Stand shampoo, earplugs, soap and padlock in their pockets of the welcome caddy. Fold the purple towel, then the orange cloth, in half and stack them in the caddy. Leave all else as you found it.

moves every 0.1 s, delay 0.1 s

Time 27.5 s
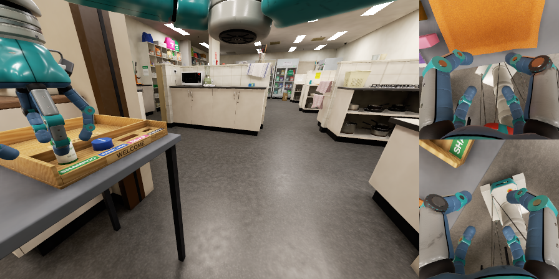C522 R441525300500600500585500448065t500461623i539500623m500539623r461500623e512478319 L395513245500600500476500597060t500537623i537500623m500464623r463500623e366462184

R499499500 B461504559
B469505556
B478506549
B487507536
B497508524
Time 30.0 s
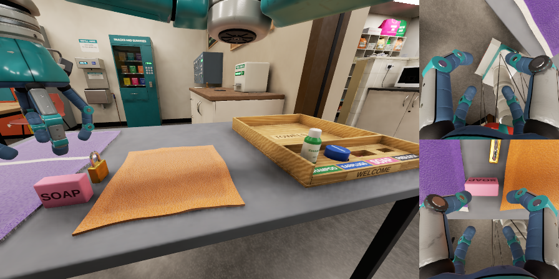C522 R441525300500600500585500448065t500461623i539500623m500539623r461500623e513477316 L395513245500600500476500597060t500537623i537500623m500464623r463500623e369462178

R502498499 L501498499
L502498500
hold
hold
R500499499
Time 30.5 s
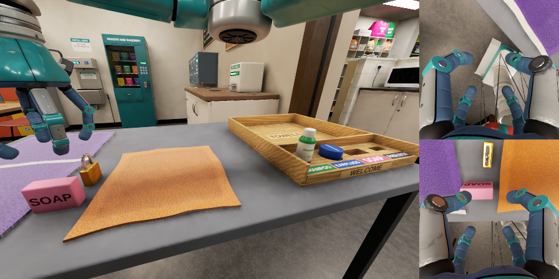C522 R441524300500600500585500448065t500461623i539500623m500539623r461500623e512477317 L395513245500600500476500597060t500537623i537500623m500464623r463500623e369462178

hold
hold
hold
hold
R495511500t500502500i498500500m500498500r502500500 B500500500
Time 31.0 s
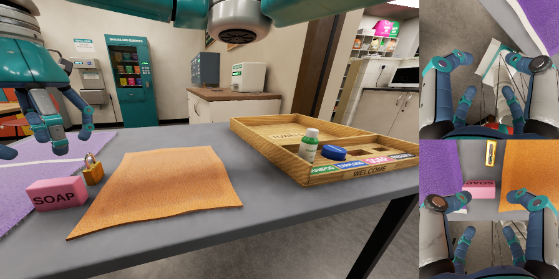C522 R441524300500600500585500448065t500461623i539500623m500539623r461500623e511477317 L395513245500600500476500597060t500537623i537500623m500464623r463500623e369462178

R489523499t500505500i495500500m500495500r505500500
R488525494t500505500r505500500
R493522503500501500500t500501500i498500500m500498500r502500500 L501499503500501500500
R497514504t500508498i488500497m500488497r512500497 L501499505
Rt500501500i498500500m500498500r502500500
